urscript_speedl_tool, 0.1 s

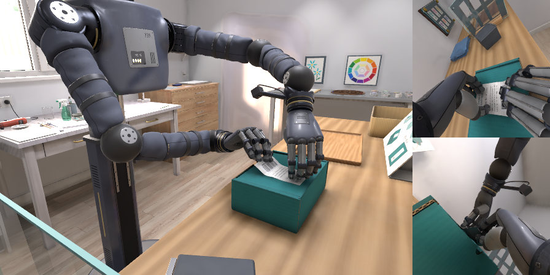R 147 243 594, 36 41 -84, 39 -88 -27, 0, tips 16 41 123, 21 52 125, 5 52 125, -13 49 121, -27 50 109. L 199 249 548, 2 100 0, 19 0 98, 34, tips 15 -22 124, 21 -70 126, 4 -71 125, -13 -72 122, -28 -74 109. Base. Camera 1195, 0 29 96, 100 2 0

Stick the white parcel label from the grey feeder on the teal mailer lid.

speedl(in_tool([0.000, 0.000, 0.000, 0.00, 0.00, 0.00]), a=5) # right
rq_move(255) # right
set_thumb([0.000, 0.000, 0.000]) # right
set_index([0.000, 0.000, 0.000]) # right
set_middle([0.000, 0.000, 0.000]) # right
set_ring([0.000, 0.000, 0.000]) # right
set_little([0.000, 0.000, 0.000]) # right
speedl(in_tool([0.004, 0.002, 0.045, 0.00, 0.00, 0.00]), a=5) # left
rq_move(166) # left
set_thumb([0.000, 0.000, 0.000]) # left
set_index([0.000, 0.000, 0.000]) # left
set_middle([0.000, 0.000, 0.000]) # left
set_ring([0.000, 0.000, 0.000]) # left
set_little([0.000, 0.000, 0.000]) # left
set_base([0.000, 0.000, 0.00])
